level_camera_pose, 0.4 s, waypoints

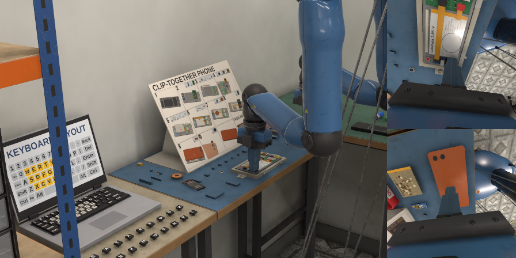R 383 646 1858, 0 100 0, 78 0 -63, 0. L 167 677 1571, -1 100 1, 78 1 -62, 0. Base. Camera 706, -1 33 94, 100 3 0
R596661714500600500578500437000 L542669643499600501578501438000 B500500500

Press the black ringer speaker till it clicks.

R596661715501600500578500437000 L542671643500600500578500437000
